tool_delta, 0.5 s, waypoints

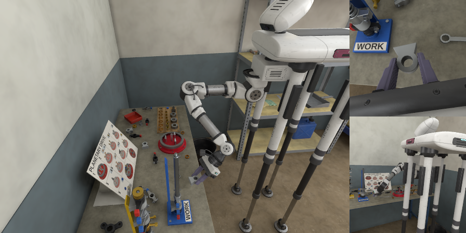R 84 770 613, -67 71 -21, -29 0 96, 36. Base. Camera 845, -2 54 84, 100 3 0

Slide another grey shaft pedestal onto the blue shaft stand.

R651439391490500509489 B500500500
